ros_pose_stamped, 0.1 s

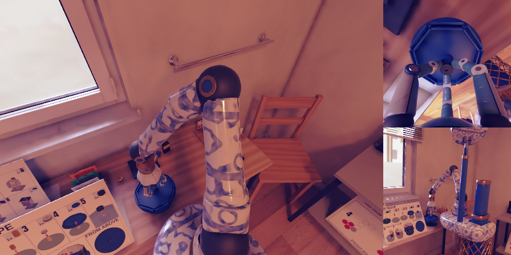R 383 86 840, 0 -1 -100, -96 -26 1, 24, tips 0 -20 147, 17 10 147, -18 10 147. Base. Head -29 46. Camera 10 112 1549, 61 -34 -72, -49 -87 0
pose: {position: {x: 0.3829, y: 0.0857, z: 0.8399}, orientation: {x: 0.795, y: -0.607, z: 0.001, w: 0.005}}
gripper: {position: 0.0241}
thumb: {thumb_x: 0.0000, thumb_y: -0.0201, thumb_z: 0.1469}
index: {index_x: 0.0169, index_y: 0.0095, index_z: 0.1470}
middle: {middle_x: -0.0180, middle_y: 0.0104, middle_z: 0.1469}
base: {forward: 0.0000, left: 0.0000, turn_left: 0.000}
head: {pan: -0.509, tilt: 0.803}

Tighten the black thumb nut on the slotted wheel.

pose: {position: {x: 0.3826, y: 0.0853, z: 0.8400}, orientation: {x: 0.795, y: -0.607, z: 0.001, w: 0.005}}
gripper: {position: 0.0068}
thumb: {thumb_x: 0.0000, thumb_y: -0.0101, thumb_z: 0.1420}
index: {index_x: 0.0028, index_y: 0.0015, index_z: 0.1390}
middle: {middle_x: -0.0040, middle_y: 0.0023, middle_z: 0.1389}
base: {forward: 0.0000, left: -0.0001, turn_left: 0.000}
